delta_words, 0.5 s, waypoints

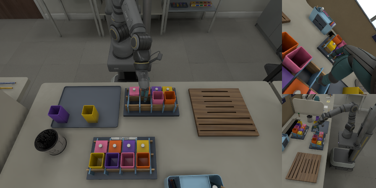R 13 545 366, 1 100 0, 1 0 -100, 41, tips 13 3 104, 12 76 105, 6 37 62. Base. Camera 694, -1 83 55, 100 1 0

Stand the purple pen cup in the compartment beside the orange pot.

R left 209 down 1 near 30 tipaway 0t500500500i501501500m500500499 B500500500
